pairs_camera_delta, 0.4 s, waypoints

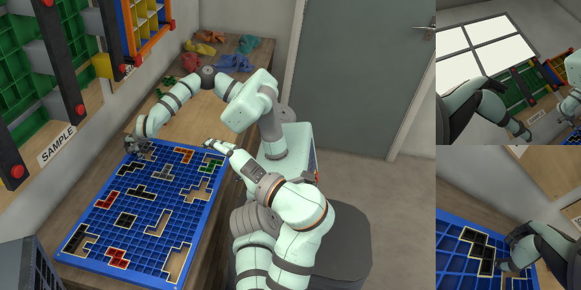R -316 36 1300, -2 77 64, -73 -45 51, 35, tips 12 15 104, 18 63 105, 3 63 105. L 12 33 701, -51 1 86, 57 75 32, 81, tips 13 10 103, 18 -89 104, 3 -90 105. Base. Camera 954, 2 -76 -65

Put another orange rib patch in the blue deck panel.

R: position x=+41 y=-89 z=+106 rotation rx=+0.1 ry=+15.7 rz=+12.8 grip=+1 thumb thumb_x=+0 thumb_y=+0 thumb_z=+0 index index_x=+0 index_y=-1 index_z=+0 middle middle_x=+0 middle_y=-1 middle_z=+0 | L: position x=+0 y=+0 z=+0 rotation rx=-0.1 ry=+0.0 rz=+0.0 | base forward=+0 left=+0 turn_left=+0.0
